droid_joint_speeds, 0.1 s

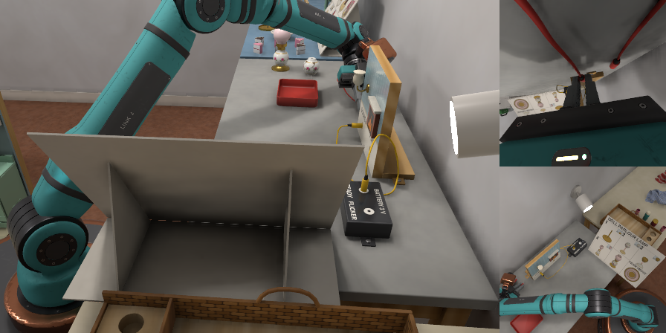R joints -41 39 74 -44 100 128, 795 429 28, 12 -80 -58, 99 15 0, 11. Camera 551 -657 515, -6 84 -54, 100 7 0

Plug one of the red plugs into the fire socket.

[0.00, -0.47, 0.32, 0.12, -0.63, -0.66, 1.00]
